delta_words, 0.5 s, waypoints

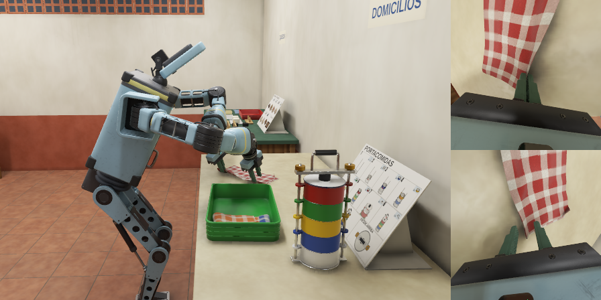R 145 541 1578, 27 91 32, 60 -42 68, 33. L -14 554 1734, 29 91 31, -60 42 -68, 2. Base. Camera 580, 0 25 97, 100 0 0

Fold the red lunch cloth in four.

R left 3 up 25 near 2 tipnear 1 cw 5 tipleft 3 close 21 L right 0 tipaway 0 close 1 B500500500
